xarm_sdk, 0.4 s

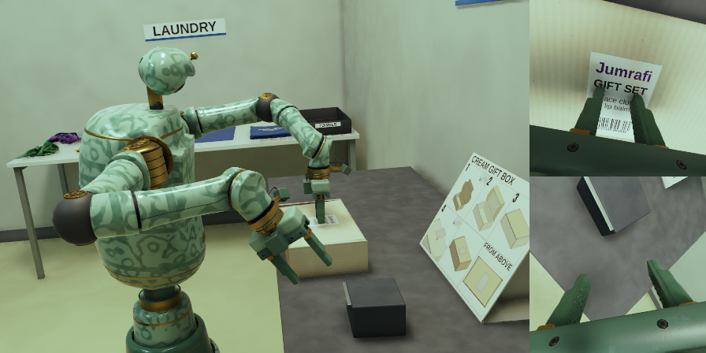R 419 -484 182, 57 0 -82, 80 -26 55, 71. L 495 4 101, -1 -1 -100, 0 -100 1, 33. Base. Camera 350 -1406 638, 0 96 -27, 100 -2 -8
right.set_servo_cartesian([418.7, -484.2, 182.0, 146.5, -8.7, 77.3])
right.set_gripper_position(549)
left.set_servo_cartesian([495.5, 4.2, 101.0, 179.6, 0.7, 0.0])
left.set_gripper_position(256)
base.move(0.0, 0.0, 0.0)

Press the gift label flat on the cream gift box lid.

right.set_servo_cartesian([419.0, -484.1, 181.8, 146.6, -8.7, 77.3])
left.set_servo_cartesian([487.2, 4.0, 87.6, 179.2, 1.5, 0.0])
base.move(0.2, 0.0, 0.0)
